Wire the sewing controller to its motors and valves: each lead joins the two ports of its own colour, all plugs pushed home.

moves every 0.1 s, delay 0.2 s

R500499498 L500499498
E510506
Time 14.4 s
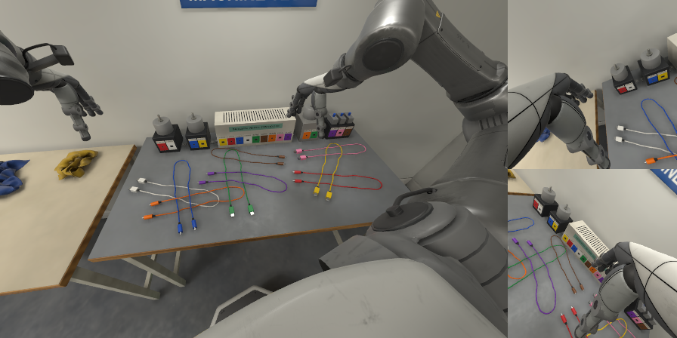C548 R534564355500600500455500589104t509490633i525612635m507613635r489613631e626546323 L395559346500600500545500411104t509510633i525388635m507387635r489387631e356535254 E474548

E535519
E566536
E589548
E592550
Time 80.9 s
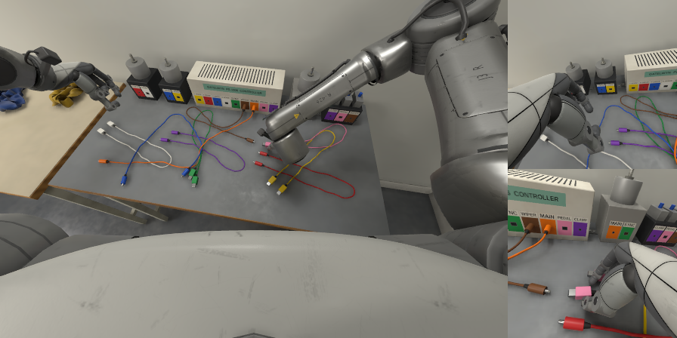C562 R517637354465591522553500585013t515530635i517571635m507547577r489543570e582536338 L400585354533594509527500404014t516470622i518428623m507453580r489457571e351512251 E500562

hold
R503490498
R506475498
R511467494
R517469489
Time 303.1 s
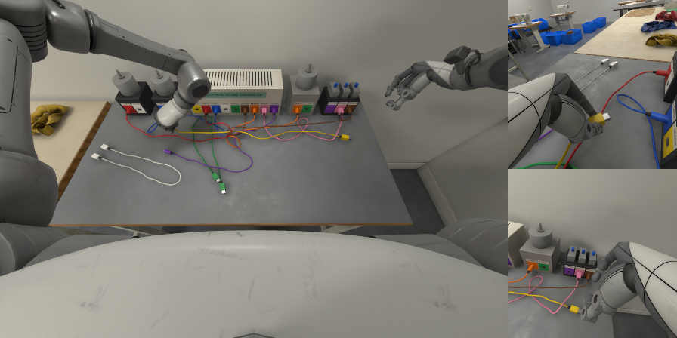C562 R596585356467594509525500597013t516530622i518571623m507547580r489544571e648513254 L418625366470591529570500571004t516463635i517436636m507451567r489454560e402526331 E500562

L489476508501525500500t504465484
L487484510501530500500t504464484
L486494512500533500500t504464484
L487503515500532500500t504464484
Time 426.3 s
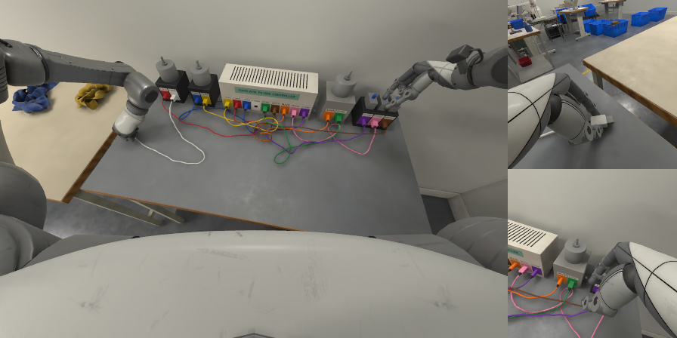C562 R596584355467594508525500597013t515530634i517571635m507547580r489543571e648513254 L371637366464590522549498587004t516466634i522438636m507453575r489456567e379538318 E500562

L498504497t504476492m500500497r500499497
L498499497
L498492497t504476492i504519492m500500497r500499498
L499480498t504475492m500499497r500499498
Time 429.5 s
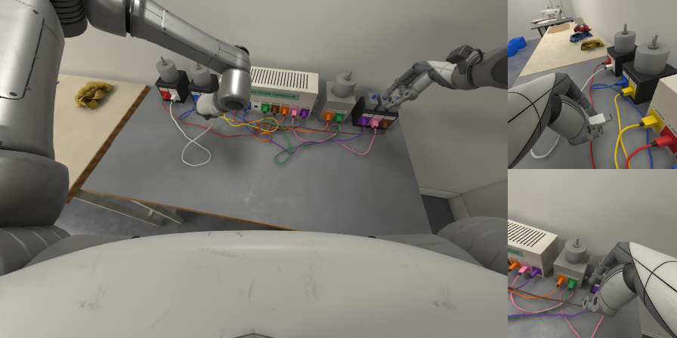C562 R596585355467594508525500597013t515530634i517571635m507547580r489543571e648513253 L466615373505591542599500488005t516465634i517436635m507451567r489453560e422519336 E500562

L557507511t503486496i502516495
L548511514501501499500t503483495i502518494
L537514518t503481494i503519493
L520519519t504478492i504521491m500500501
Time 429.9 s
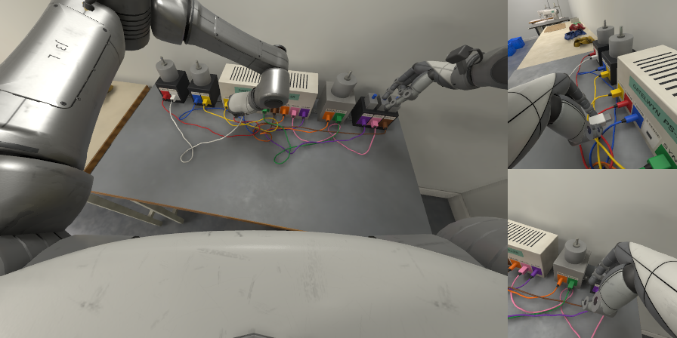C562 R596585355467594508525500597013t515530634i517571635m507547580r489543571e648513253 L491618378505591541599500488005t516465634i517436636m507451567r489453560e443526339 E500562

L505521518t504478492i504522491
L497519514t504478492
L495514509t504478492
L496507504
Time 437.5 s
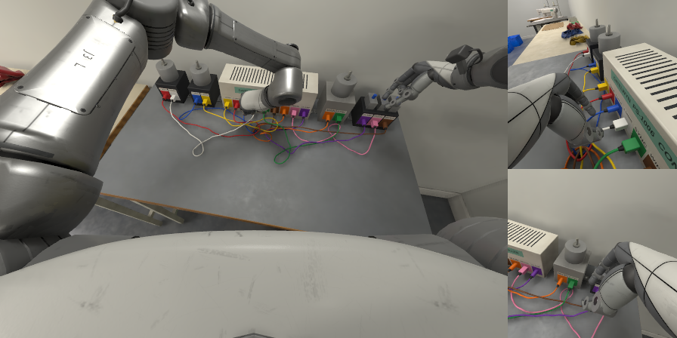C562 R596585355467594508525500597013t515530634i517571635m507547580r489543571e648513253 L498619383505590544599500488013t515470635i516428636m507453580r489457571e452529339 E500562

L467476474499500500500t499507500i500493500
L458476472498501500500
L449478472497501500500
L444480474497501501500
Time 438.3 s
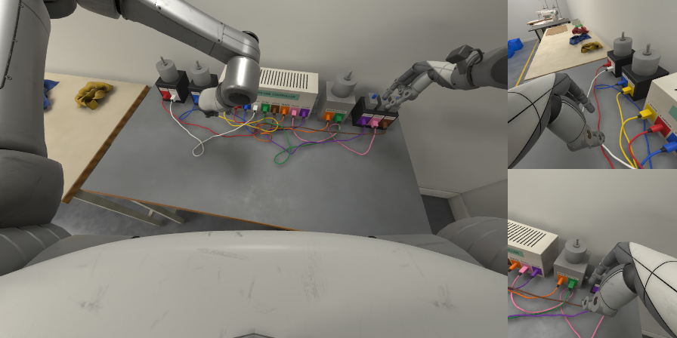C562 R596585355467594508525500597013t515530634i517571635m507547580r489543571e648513253 L466604365507592539599499485024t514477635i516421636m507453580r489457571e423513335 E500562

L456492486496501502500
L462493488e469490482
L470493490e476491484
L478494492499500500500e481494487
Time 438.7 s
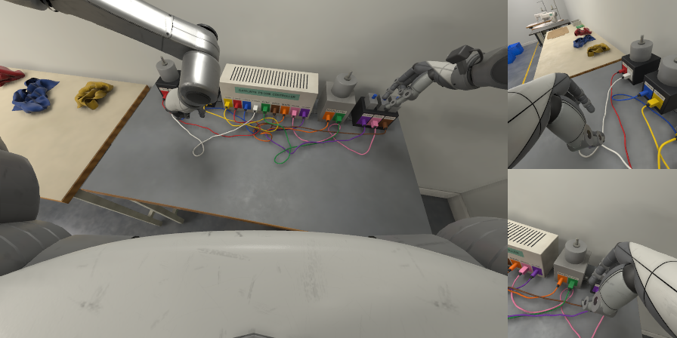C562 R597585355467594508525500597013t515530634i517571635m507547580r489543571e649513253 L447601358506594535599500483024t514477635i516421636m507453580r489457571e403507326 E500562

L487497495
hold
hold
hold
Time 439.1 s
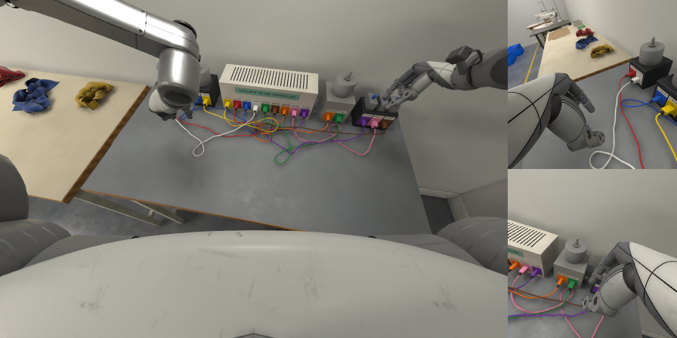C562 R597585355467594508525500597013t515530634i517571635m507547580r489543571e649513254 L439599356506594534598500483024t514477635i516421636m507453580r489457571e395504321 E500562

hold
hold
hold
hold
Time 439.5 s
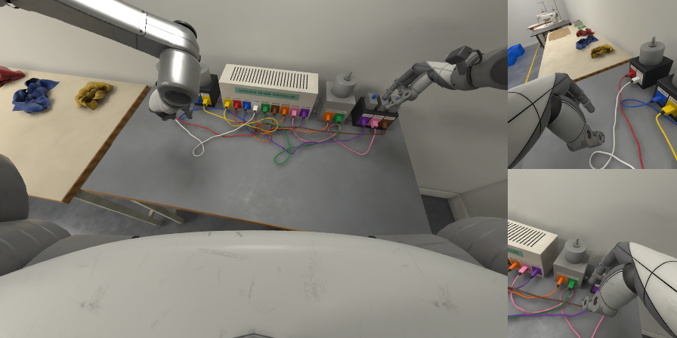C562 R597585355467594508525500597013t515530634i517571635m507547580r489543571e648513253 L439599356506594534599500483024t514477635i516421636m507453580r489457571e394504320 E500562

L499499499
hold
hold
hold
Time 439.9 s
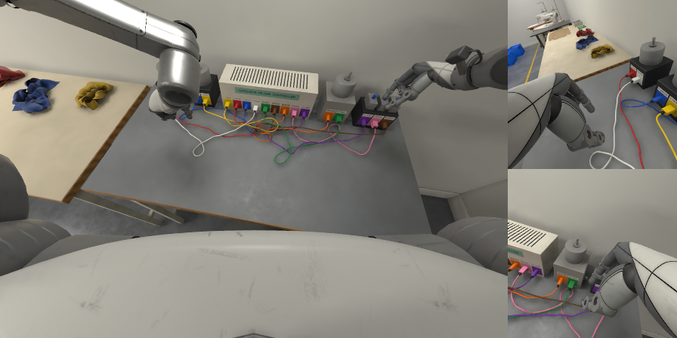C562 R597585355467594508525500597013t515530634i517571635m507547580r489543571e648513253 L439599356506594534599500483024t514477635i516421636m507453580r489457571e394504320 E500562

hold
hold
hold
hold
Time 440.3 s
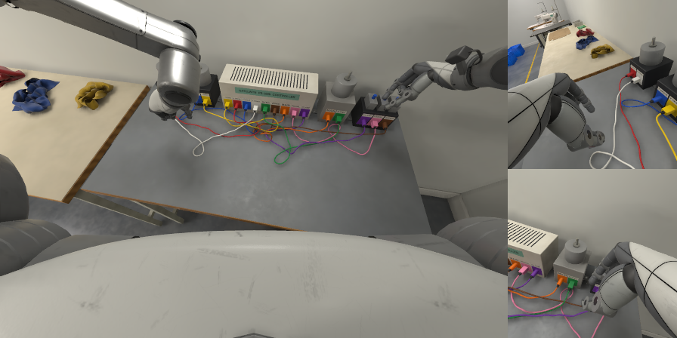C562 R597585355467594508525500597013t515530634i517571635m507547580r489543571e648513253 L439599356506594534599500483024t514477635i516421636m507453580r489457571e394504320 E500562

done
